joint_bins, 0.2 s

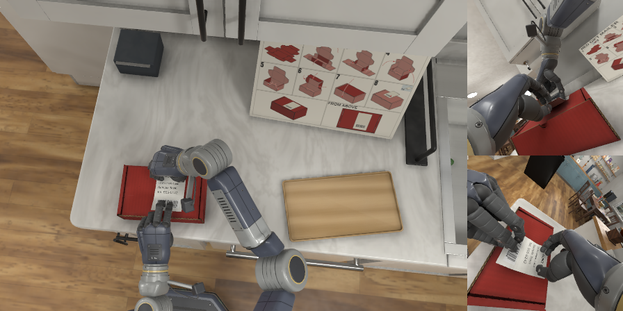R joints 11 69 -49 65 76 -85 -41, 553 18 1004, 1 1 -100, 12 99 2, 29, tips 15 25 124, 24 69 125, 6 69 125, -10 40 66, -22 39 59. L joints -17 2 -38 111 -83 -62 69, 467 11 1017, 85 8 -53, -52 -7 -85, 4, tips 14 -37 124, 24 -55 125, 6 -57 125, -10 -43 56, -22 -41 51. Torso joints 580. Base. Camera 320 -167 1990, 30 3 -95, 11 -99 1

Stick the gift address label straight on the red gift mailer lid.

128 128 128 128 128 128 128 85 128 128 128 128 128 128 128 128 128 128 128 128 128 128 128 128 128 128 128 128 128 128 46 129 133 128 128 125 128 128 126 128 128 129 131 128 129 130 128 128 128 128
